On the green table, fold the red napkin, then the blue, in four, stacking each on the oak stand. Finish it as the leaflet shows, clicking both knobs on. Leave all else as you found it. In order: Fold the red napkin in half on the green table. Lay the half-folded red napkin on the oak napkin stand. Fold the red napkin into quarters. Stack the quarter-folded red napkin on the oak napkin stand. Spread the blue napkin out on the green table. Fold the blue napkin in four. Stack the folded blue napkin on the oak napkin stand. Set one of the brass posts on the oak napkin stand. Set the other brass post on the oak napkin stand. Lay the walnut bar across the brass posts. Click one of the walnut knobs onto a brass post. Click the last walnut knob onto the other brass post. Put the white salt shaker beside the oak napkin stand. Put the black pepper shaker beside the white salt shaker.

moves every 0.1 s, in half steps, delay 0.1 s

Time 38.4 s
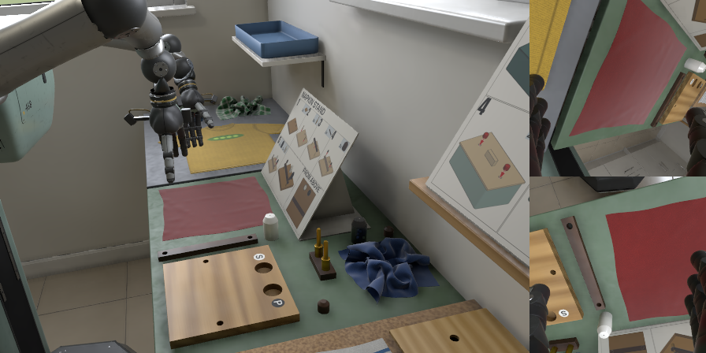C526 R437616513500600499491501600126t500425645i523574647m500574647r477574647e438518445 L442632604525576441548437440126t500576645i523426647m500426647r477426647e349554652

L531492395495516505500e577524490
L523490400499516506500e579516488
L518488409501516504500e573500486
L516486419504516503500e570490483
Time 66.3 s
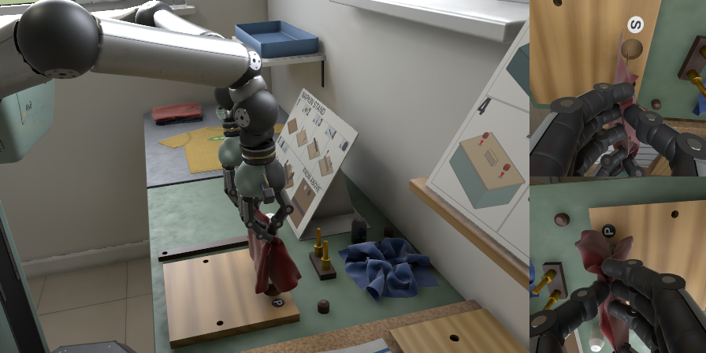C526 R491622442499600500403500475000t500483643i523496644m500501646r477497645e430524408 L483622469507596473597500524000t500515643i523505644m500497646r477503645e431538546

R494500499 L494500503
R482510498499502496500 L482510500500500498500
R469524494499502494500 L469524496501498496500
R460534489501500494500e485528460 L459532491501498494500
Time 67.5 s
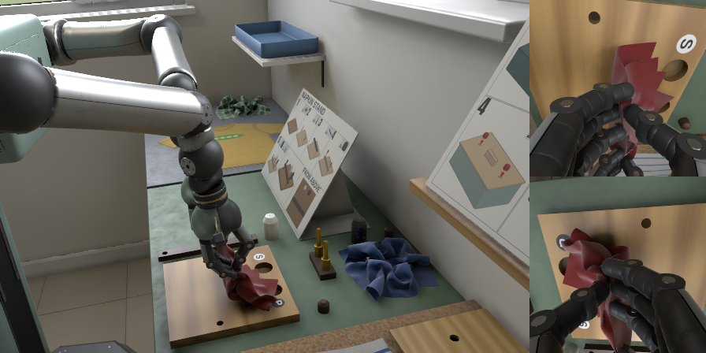C526 R472640438511599502404511476000t500483643i523496644m500501646r477497645e419537387 L464640465518596477596489526000t500515643i523505644m500497646r477503645e433546549

R456540490501500494500e474534471 L455540492501498494500
R456540490501500492500e470540470 L455538494503500494500
R454538488501500492500e468536470 L453538492503500494500
R460534489501500494500 L459534491501498494500
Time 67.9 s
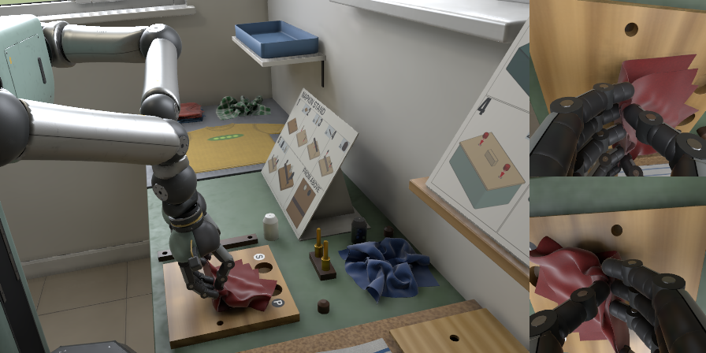C526 R462649435516599503404517476000t500483643i523496644m500501646r477497645e412544380 L455649462522595479595484526000t500515643i523505644m500497646r477503645e432552545

R466530490501500494500 L465528495501498494500
R479518495 L480518501
hold
hold
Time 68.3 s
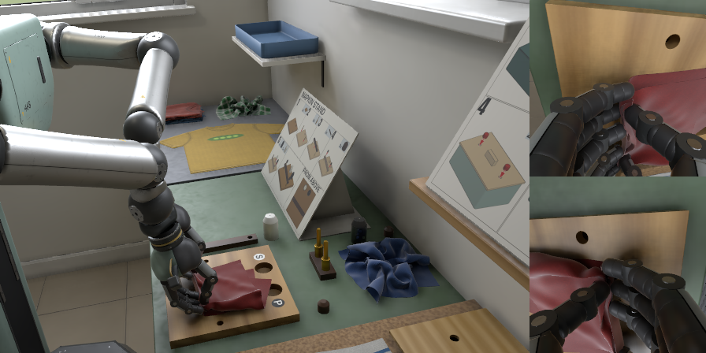C526 R455655434520598504405521476000t500483643i523496644m500501646r477497645e407548376 L448655460526594480594480527000t500515643i523505644m500497646r477503645e431555542

hold
R500496500t500505498i500502500m500496498r500501499 L496496503t500495498i500498501m500502499r500500499
Rt500498500i500513502m500508500r500512501 Lt500502500i500486503m500492501r500488502
Rt500491501i500521502m500516500r500524502 L498496502t500510502i500479503m500482501r500476502
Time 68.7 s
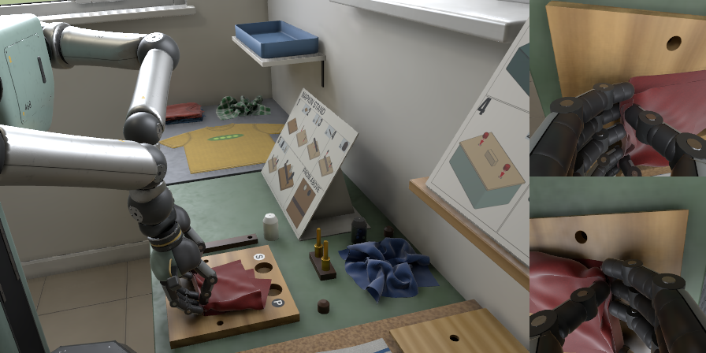C526 R455655434520598504405521476000t500483643i523496644m500501646r477497645e407548376 L448655461526594480594480527001t500515643i523505644m500497646r477502645e431555542

R500496500t500489501i500523501m500522500r500519501 L498496502t500513502i500477502m500479501r500480501
Rt500491502i500519501m500519501r500519501 Li500481500m500484500r500481500
R498494502i500513501m500512500 L498494502i500487500
R498484502m500506500 L498482502
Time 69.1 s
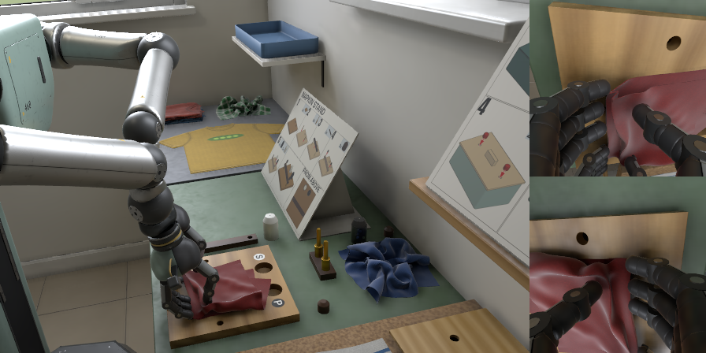C526 R455655433520598504405521476027t500475644i523519646m500520646r477519646e407548376 L448655461526595480594480527029t500524645i523482647m500477647r477481647e431555542

R498470502 L498470500
R498450502t500499500 L498452502
R496438501 L498438502
R498436502 L498434502
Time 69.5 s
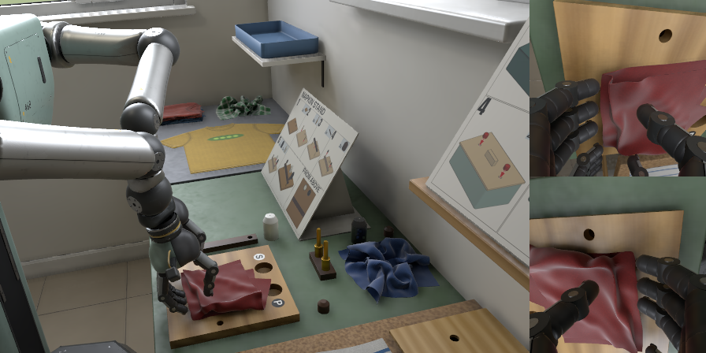C526 R456649433520598504405521476035t500473645i523526647m500526647r477526647e405546375 L448649461526595480594480527035t500527645i523475647m500474647r477474647e431552543

R498444502 L498444502
R498466502 L498468502
L498490500
R498498500 L498498500
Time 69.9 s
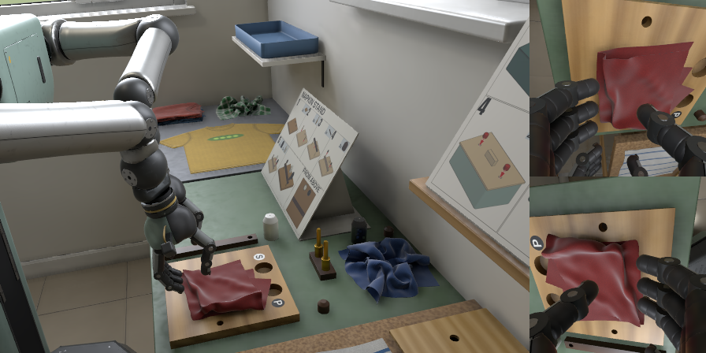C526 R455638434521598504405521476036t500472645i523526647m500526647r477526647e403543374 L448638461526594480594480527036t500527645i523474647m500474647r477474647e432545544

hold
R500498502498498500500t500499500i500501500m500501500r500501500 Lt500502500i500498500m500499500r500499500
R513498508493484505500t500495500i500505500m500505500r500505500 L502500500500506498500t500505500i500495500m500495500r500495500
R528500514487468510500t500492500i500508500m500508500r500508500e556482543 L508504499499510496500i500495500
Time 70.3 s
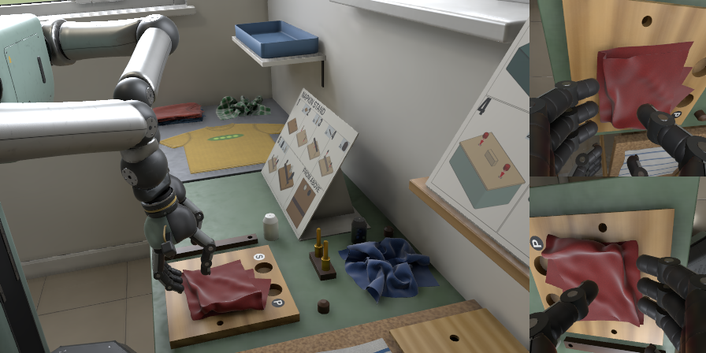C526 R456638433520598504405520475036t500472645i523526647m500526647r477526647e403543374 L448638461526595480594480527036t500528645i523474647m500474647r477474647e432545544

R541504521479454513500t500489500i500510500m500510500r500510500e575476561 L514508498499512494500
R549504522476444515500t500489500i500510500m500510500r500510500e583476578 L514510496501514492500
R551504523476440517500e580478584 L513510494501518492500
R551504523476438517500e575482593 L513510492499520492500
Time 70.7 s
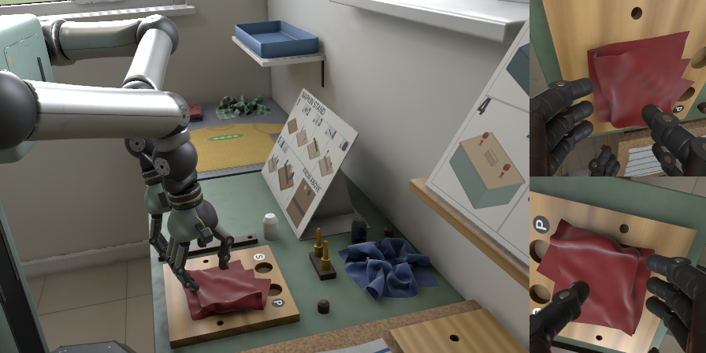C526 R464639436511599495417506444056t500463645i523536647m500536647r477536647e418538386 L451640460528594478595476518045t500532645i523469647m500469647r477469647e432546544

R550504524474438516500 L513514494499520492500
R552504525474438516500 L513518494499518492500
R551506523474438516500 L510522497499512494500
R551506523474438516500 L506524499e500510488
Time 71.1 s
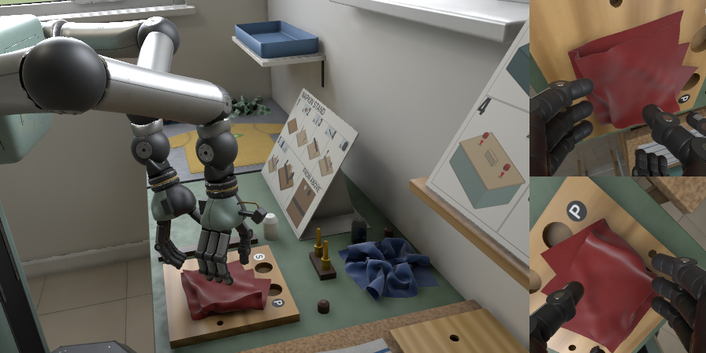C526 R476640441503598480452484414063t500458645i523539647m500540647r477540647e433535406 L454643458529592474595471504045t500532645i523469647m500469647r477469647e432547545

R547506522474438516500 L502522500e499510492
R545510522476440515500 L498520500
R537524519481452513500 L496518501
R528536514487466508500 L496516501
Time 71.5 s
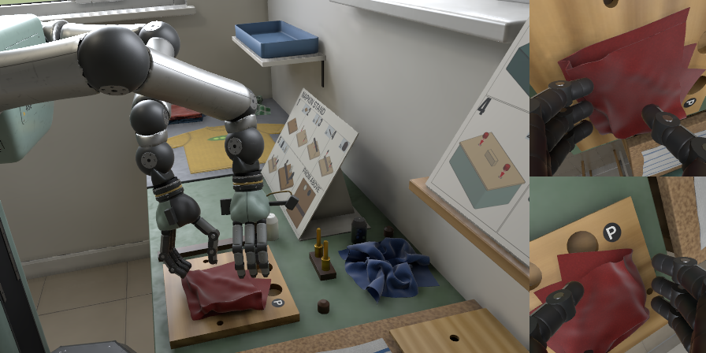C526 R487642445504593463498463407064t500458645i523539647m500540647r477540647e441535428 L455648457530592473595470502045t500532645i523469647m500469647r477469647e431549543

R513540506492484503500 L498512500
R502536502 L498508500
R498520502 L498504502
R498504502
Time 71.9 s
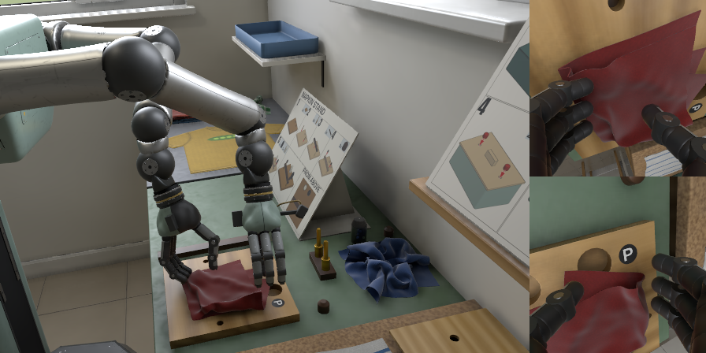C526 R491651446506590458514457411064t500458645i523539647m500540647r477540647e444542437 L455652457530592473595470502045t500532645i523469647m500469647r477469647e431552543

hold
hold
hold
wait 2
L500496502
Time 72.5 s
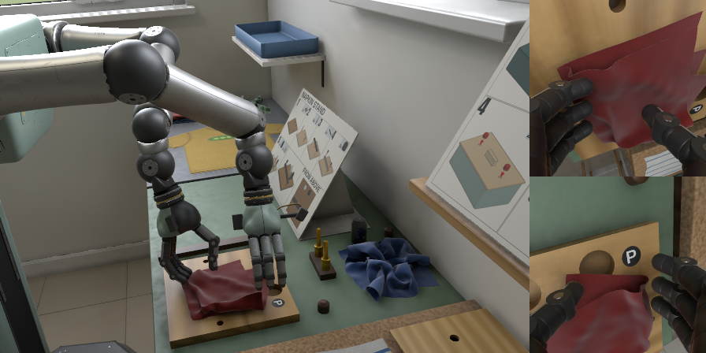C526 R492651446506591458513458410064t500458645i523539647m500540647r477540647e444542437 L455652457530592473595470502045t500532645i523469647m500469647r477469647e431552543

hold
hold
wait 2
R496502501 L498502500
R498510500 L498510500
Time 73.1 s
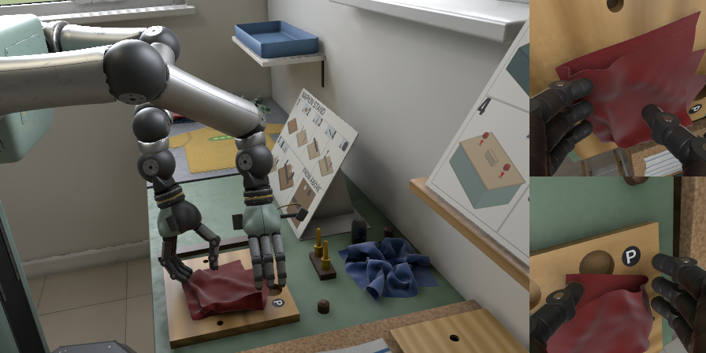C526 R492651446506591458513458410064t500458645i523539647m500540647r477540647e444542437 L456652457530592473595470502045t500532645i523469647m500469647r477469647e431552543

R498514500 L498512500
R498508500 L498508502
Rt500499500 L498504502
R498502498
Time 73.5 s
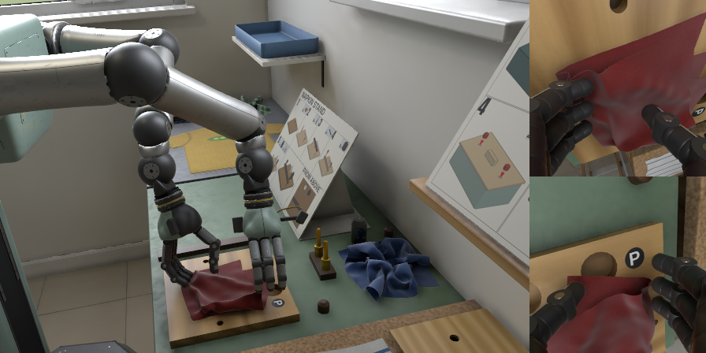C526 R492653446506591458513458410062t500460645i523539647m500540647r477540647e444543437 L455654457530591473595470502044t500532645i523470646m500470646r477469647e431553542

Rt500498500
Li500499500
R496500501t500497500 Lm500497501
hold
Rt500497500
Lm500499500
R491502507t500497500 Li500498501
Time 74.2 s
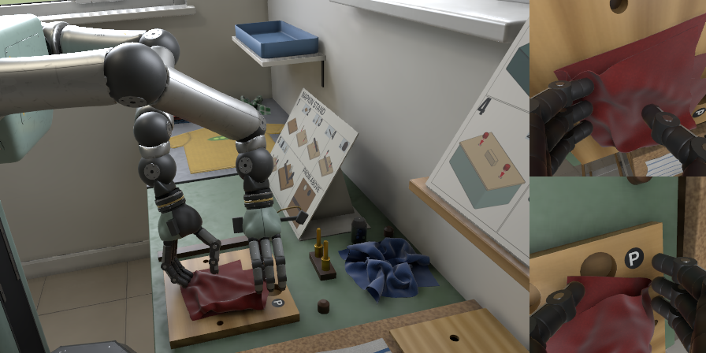C526 R492653446506591458513458410063t500459645i523539647m500540647r477540647e444543437 L456654457530592473595470502046t500532645i523470646m500469647r477469647e431553542

R485502512 Lm500501500
R480502517t500496501
R480504519
R479506521t500495501 L500502500
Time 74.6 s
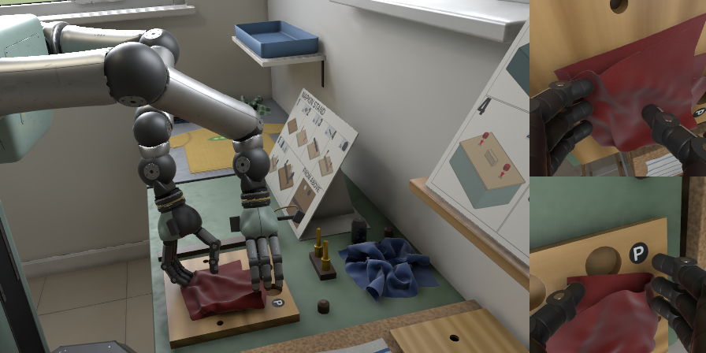C526 R490653448506591458513458410062t500460644i523539647m500540647r477540647e444543438 L456654457530592473595470502045t500532645i523470646m500469647r477469647e431553542

R478508519t500494501
R478508519t500492501 L498500502
R479508521 Li500497501
R479508523t500490501
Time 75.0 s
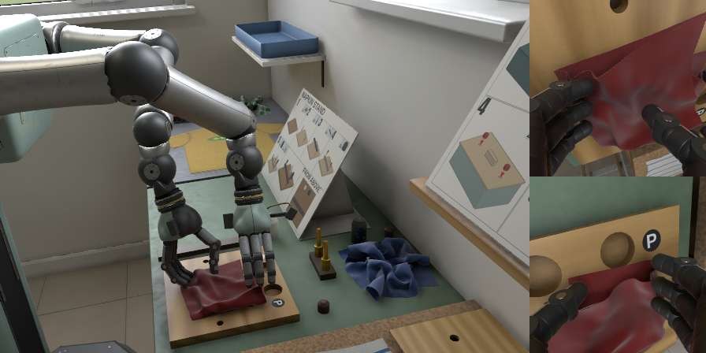C526 R486654452507591458513458410059t500463645i523539647m500540647r477540647e444543439 L455654457530592473595470502045t500532645i523470646m500469647r477469647e431553542

R479510525t500488501 L500502502
R481510525t500487501
R481510525t500486501 L500500502
R483512522t500484501 Li500496501
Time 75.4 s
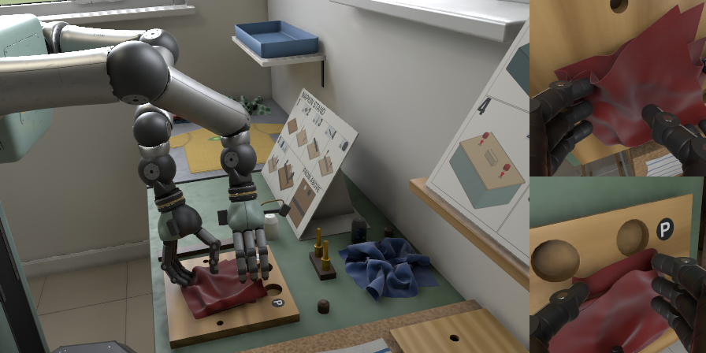C526 R483654456507591458513458410058t500464645i523539647m500540647r477540647e444543440 L456654457530592473595470502045t500532645i523470646m500469647r477469647e431553542

R484512520498498502500t500483500
Rt500482500
Rt500481500
Rt500481500 L498502500
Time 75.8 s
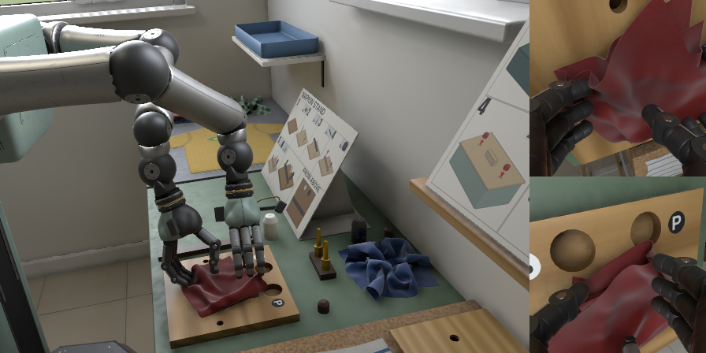C526 R481654459507591459513458410059t500463644i523539647m500540647r477540647e444544442 L456654457530592473595470502045t500532645i523469647m500469647r477469647e431553542

Rt500480500
Rt500480500 Li500496501
Rt500480500
R493508505t500491502i500499500m500498500r500498500 L500492502t500503500i500493501m500497500r500498500
R493500505t500499501i500498500 L500474502t500506500i500489501m500494500r500494500
R494490503t500506500i500496499m500496499r500496499 L497452508500498500500t500507500i500490500m500493500r500493500
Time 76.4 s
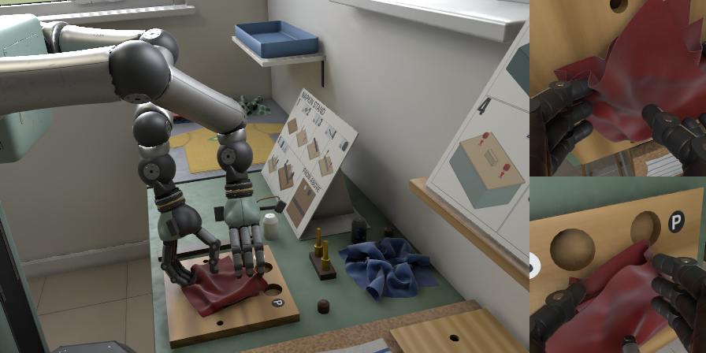C526 R481653459506591459514458410061t500460644i523539647m500540647r477539647e444543442 L456653457530592473595470502046t500533645i523468647m500469647r477469647e431553542

R496476501t500499501i500499500m500499500r500499500 L491434525501494506500i500497499
R499466492504498501500t500499500 L486434548500488512500i500501499
R502468484517496504500i500501500r500501500 L481450571500484518500
R505476473529492506500 L477462586501480522500
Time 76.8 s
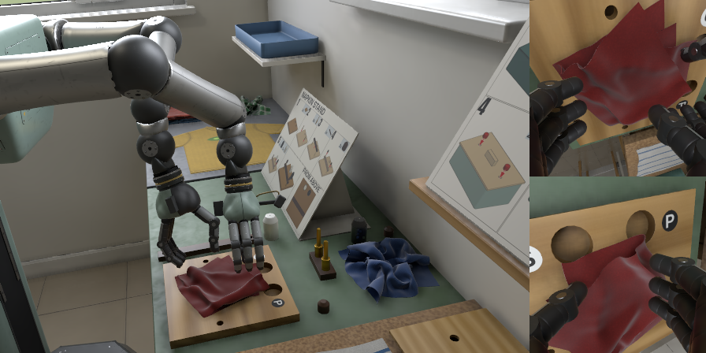C526 R481650459506591460515459410058t500461645i523538647m500537646r477537647e444540440 L455642462527593474596474507058t500539645i523461647m500463647r477462647e433546549

R508482469537490507500 L477466590501478524500i500501500e504480580
R508484469537490507500 L479468587501478524500e500480577
R506486471531490506500 L479468585501480524500
R505490477525492505500 L480472577501482520500
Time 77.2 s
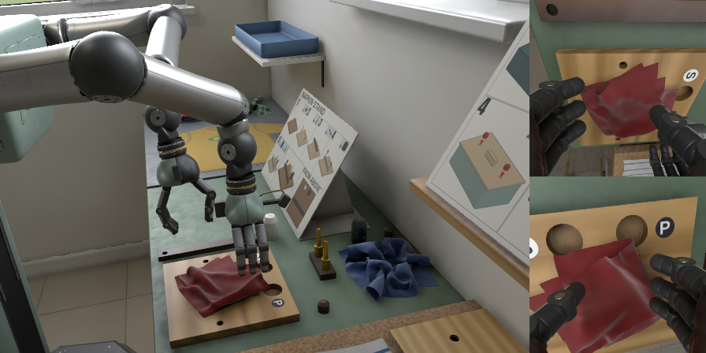C526 R482646453503599484522483404060t500460645i523538647m500538647r477538647e438536418 L450634481515596478597490522059t500539645i523462647m500462647r477462647e434541566

R504492485521494505500 L484478561500486516500
R503494490514496502500 L489486540502492512500
L494494517
hold
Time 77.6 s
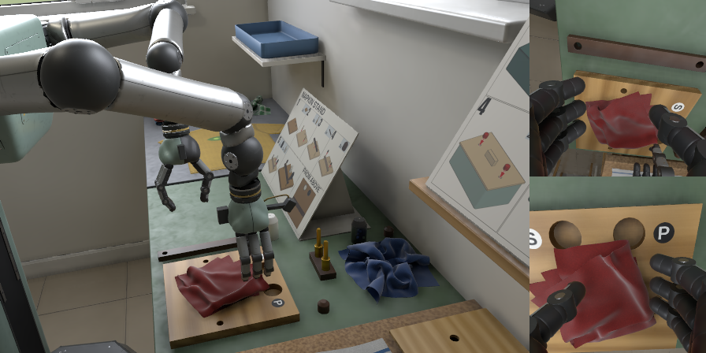C526 R484644449500600499527499404060t500460645i523538647m500538647r477538647e434537408 L447629494505598480595501532059t500539645i523462647m500462647r477462647e432540579

L498500500500500500500
hold
hold
L496498503
